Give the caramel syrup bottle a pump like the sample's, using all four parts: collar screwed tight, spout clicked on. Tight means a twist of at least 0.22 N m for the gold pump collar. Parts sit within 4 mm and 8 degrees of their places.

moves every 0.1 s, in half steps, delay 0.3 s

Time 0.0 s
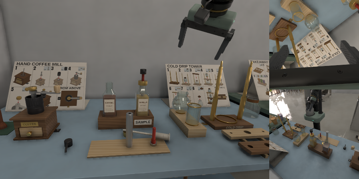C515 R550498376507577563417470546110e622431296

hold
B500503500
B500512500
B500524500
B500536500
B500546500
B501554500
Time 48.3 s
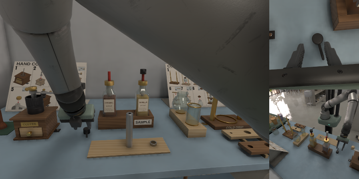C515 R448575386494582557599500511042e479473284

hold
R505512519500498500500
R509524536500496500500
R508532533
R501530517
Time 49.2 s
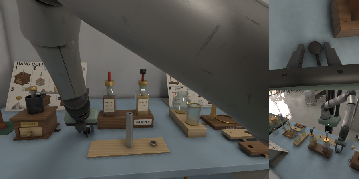C515 R450581392493582557599500512042e478476293

R502500501500500500460
R502500501500500500469
R500500500
hold
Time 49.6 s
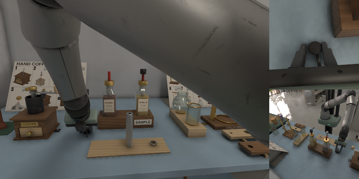C515 R449582393493582557599500512027e478476293

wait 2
R500474500
R503446499
R507422500500504500500
R511406505498506499500e522464467
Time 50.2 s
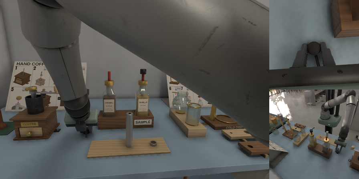C515 R449581393493582557599500512027e478476293

R516398508e528462473
R523400512500504500500
R528402515500506500500
R531402519500506500500
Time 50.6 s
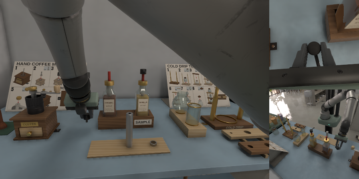C515 R451563393494582557599500510027e482469288

R535406524500506500500
R534408528500506500500
R538410535500508500500
R541414541501510498500
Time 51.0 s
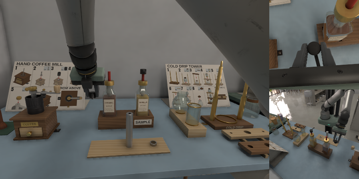C515 R458541397496582557600501506027e490460285

R540428546501512498500e506496520
R537444546500514500500e498502527
R526474534500510500500
R515498521502506501500
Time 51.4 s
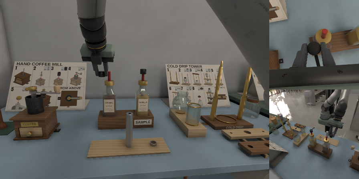C515 R467521405500582557600500500027e496454287

R504506509502504501500
R501502503
hold
hold
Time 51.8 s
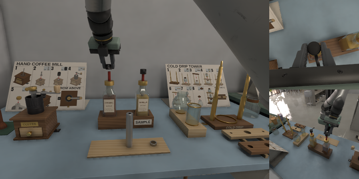C515 R472516411504582557600501493027e495455292

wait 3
R500508500
R502516501
R501516503
R500514500
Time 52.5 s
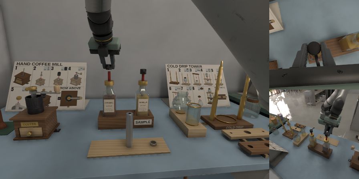C515 R472517412504582557600501492027e495455292

R500508500
hold
R500500500
hold
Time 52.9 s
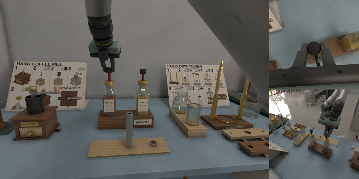C515 R472520412504582557600501492027e494456293

R500502500
R500508500
R500514500
R500518500
R500524500
R498524499
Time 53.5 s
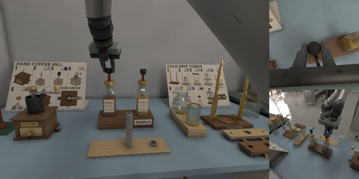C515 R472521412504582557600501492027e494456293

R499522497497500498500
hold
hold
R500512500
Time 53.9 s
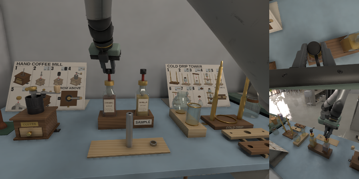C515 R472521412503581559600501492027e494456292

R500504500
R500498500
R501490498
hold
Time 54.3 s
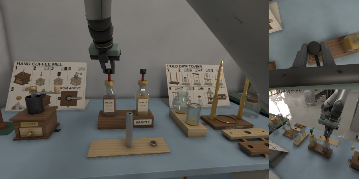C515 R472521412504581559600501492027e494456292

hold
hold
R500500500
R500504500500500500521
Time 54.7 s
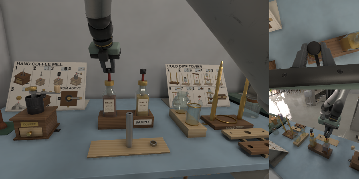C515 R472521412504582557600500492027e494456293

hold
hold
hold
R499498497
R499480490
